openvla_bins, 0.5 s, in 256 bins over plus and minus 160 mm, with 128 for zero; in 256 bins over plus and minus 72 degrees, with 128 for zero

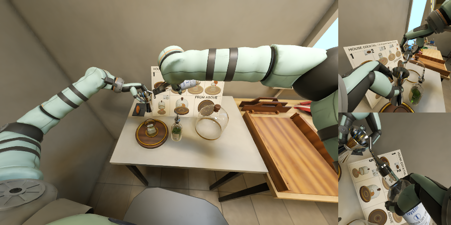R 42 -99 489, 35 52 78, -22 -77 60, 21, tips 12 20 102, 17 55 103, 4 50 103. L -100 -55 505, 61 78 14, -64 59 -50, 6, tips 12 -26 104, 13 -52 105, 6 -38 53. Base. Head 13 43. Camera 565, -2 -67 -74

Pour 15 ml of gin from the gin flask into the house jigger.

129 118 117 131 138 119 18 128 128 128 128 128 128 128 128 128 128 128 128 128 128 128 0 128 128 128 128 128 128 128 128 128 128 128 128 128 128
